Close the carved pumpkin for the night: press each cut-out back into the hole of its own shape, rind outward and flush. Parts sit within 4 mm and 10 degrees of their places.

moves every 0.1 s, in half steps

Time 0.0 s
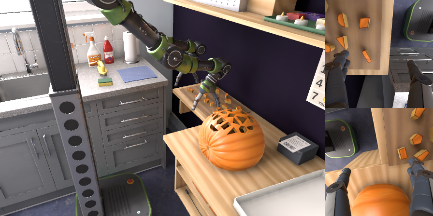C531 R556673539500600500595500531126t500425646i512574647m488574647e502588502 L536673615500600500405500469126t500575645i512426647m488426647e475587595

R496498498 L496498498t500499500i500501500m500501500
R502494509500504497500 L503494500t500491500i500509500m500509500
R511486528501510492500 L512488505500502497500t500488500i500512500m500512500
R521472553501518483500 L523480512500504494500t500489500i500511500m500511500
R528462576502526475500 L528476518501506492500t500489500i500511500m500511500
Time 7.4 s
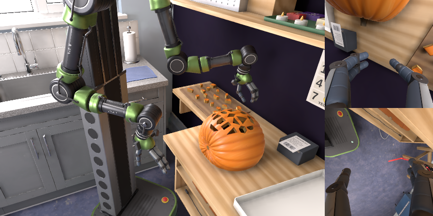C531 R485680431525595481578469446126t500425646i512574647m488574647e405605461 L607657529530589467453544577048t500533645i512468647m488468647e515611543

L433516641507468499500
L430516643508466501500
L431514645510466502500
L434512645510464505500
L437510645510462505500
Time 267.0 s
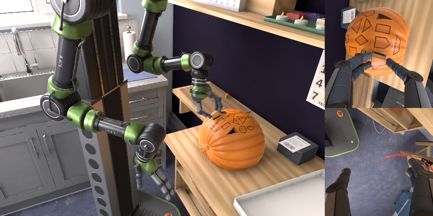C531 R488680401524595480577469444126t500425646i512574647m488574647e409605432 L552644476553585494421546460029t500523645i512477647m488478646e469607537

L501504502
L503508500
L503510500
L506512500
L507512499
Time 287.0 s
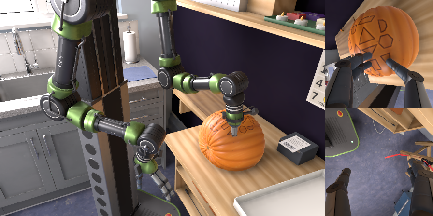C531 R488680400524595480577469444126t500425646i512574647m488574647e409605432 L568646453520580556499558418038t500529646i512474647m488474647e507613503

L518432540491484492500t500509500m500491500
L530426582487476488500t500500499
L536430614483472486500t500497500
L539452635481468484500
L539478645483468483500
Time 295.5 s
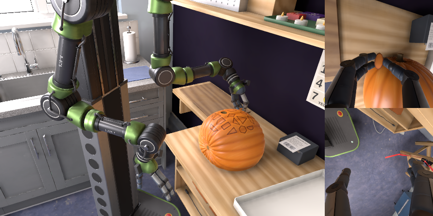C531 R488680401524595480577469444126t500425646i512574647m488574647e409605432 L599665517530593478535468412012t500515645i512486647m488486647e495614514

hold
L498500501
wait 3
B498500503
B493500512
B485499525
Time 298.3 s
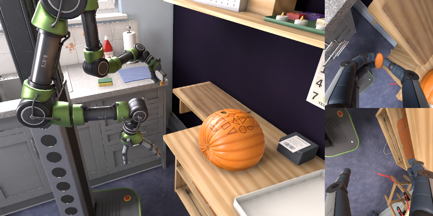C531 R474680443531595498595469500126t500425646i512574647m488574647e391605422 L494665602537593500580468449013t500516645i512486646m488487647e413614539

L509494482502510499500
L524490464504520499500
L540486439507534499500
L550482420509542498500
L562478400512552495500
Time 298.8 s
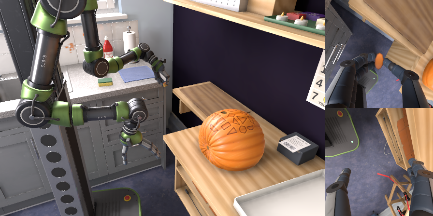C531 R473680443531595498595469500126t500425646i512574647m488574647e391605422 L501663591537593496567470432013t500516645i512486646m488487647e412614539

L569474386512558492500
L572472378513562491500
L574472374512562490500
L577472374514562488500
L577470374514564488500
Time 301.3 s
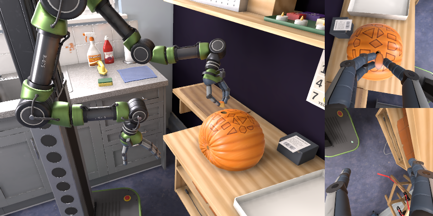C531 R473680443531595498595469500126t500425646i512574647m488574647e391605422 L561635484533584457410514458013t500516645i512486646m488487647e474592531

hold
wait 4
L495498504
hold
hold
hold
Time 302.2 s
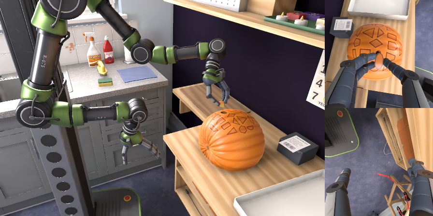C531 R473680443531595498595469500126t500425646i512574647m488574647e391605422 L561635484533584457410513458013t500516645i512486646m488487647e473592531

L500512497501504502500
L503524495503506503500
L506530495
L506526495t500492497i500506498m500508496
L503516497
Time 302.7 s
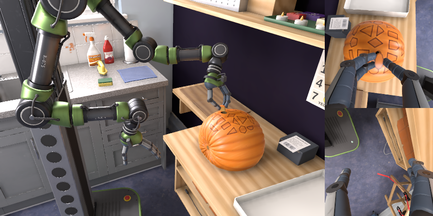C531 R474680443531595498595469500126t500425646i512574647m488574647e391605422 L562641483530585457409512460013t500516645i512486646m488487647e476590530

L499508498
hold
hold
L500502500
L502506499
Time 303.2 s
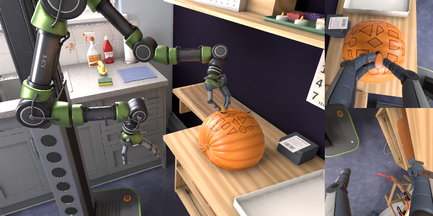C531 R473680443531595498595469500126t500425646i512574647m488574647e391605422 L563642483531585457409513460012t500516645i512486646m488486646e476590530

L503508497
L502508499
L502506499
L500506500
hold
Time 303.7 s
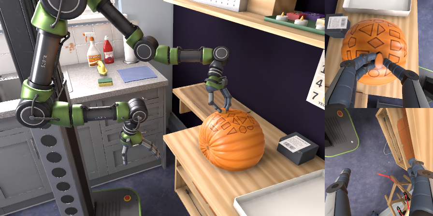C531 R473680443531595498595469500126t500425646i512574647m488574647e391605422 L564643482531585457409513460012t500516645i512486646m488487646e478589529

hold
hold
Lt500496499i500503499m500504499
Lt500501500i500501500m500501500
Lt500501500i500498500m500498500
Lt500502500i500497500m500497500
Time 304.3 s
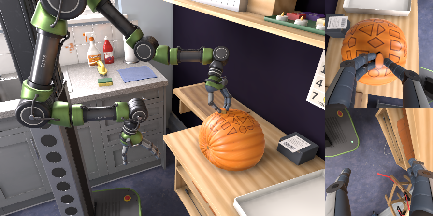C531 R473680443531595498595469500126t500425646i512574647m488574647e391605422 L564644482531585457409513460015t500518646i512485647m488486646e478589529

Lt500503500i500495500m500495500
hold
Lm500495501
Lm500495501
L494490502
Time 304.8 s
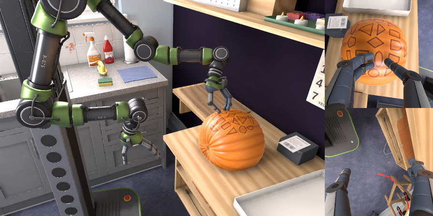C531 R473680443531595498595469500126t500425646i512574647m488574647e391605422 L563644482531585457409513460022t500521646i512481647m488482645e478589529

L490476503
L501468507510498502500i500499500
L522474510528492505500
L533490508536490506500
L530514501
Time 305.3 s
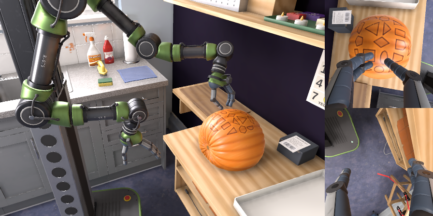C531 R473680443531595498595469500126t500425646i512574647m488574647e391605422 L567640484530591472410516459024t500521646i512480647m488480646e481585527

L517524499
L507524496503500500500
L502514499
Lt500501500
hold
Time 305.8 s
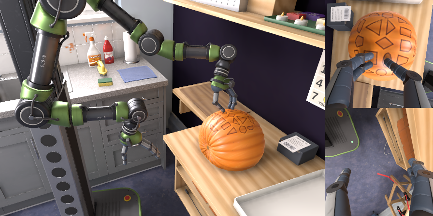C531 R473680443531595498595469500126t500425646i512574647m488574647e391605422 L568643483529592474410517459023t500520645i512480647m488480646e485580525

hold
L497498503t500507501i500495500m500495501
L494486505t500517501i500487500m500487501
L485472504500498497500t500529500i500479500m500479500
L480458504t500531499i500475500m500475500
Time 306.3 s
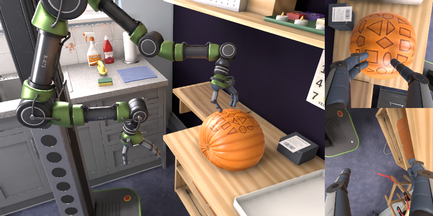C531 R474680443531595498595469500126t500425646i512574647m488574647e391605422 L568641484530592474411517458059t500541646i512465647m488465647e483582525

L469456497498496494500t500520500i500478500m500478500
L464456489497494490500t500508500
L463460469499490490500
L470458452504488492500
L482444442504486492500
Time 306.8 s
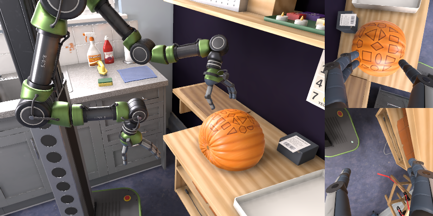C531 R473680443531595498595469500126t500425646i512574647m488574647e391605422 L561631478537590477415523453090t500555645i512447647m488447647e474590524

L493430443501484489500
L504420449497484484500
L507422462494486481500
L503440476493490482500
L497458487493494485500
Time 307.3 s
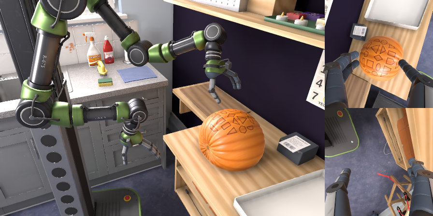C531 R473680443531595499595469500126t500425646i512574647m488574647e391605422 L563616469549584479423531444090t500554645i512447647m488447647e472591519

L495478494494496490500
L496488498496498493500
hold
L498498501
hold
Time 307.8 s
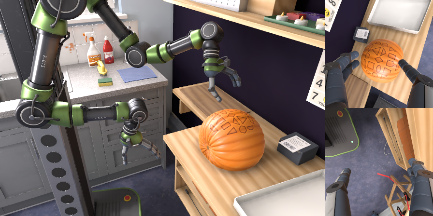C531 R473680443531595498595469500126t500425646i512574647m488574647e391605422 L562614468553582478426533442090t500554645i512447647m488447647e470593520

hold
hold
hold
hold
hold
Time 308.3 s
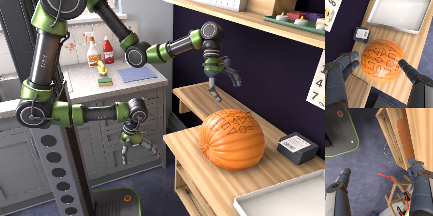C531 R473680443531595498595469500126t500425646i512574647m488574647e391605422 L562614468553582478425533442090t500554645i512447647m488447647e470592520

done
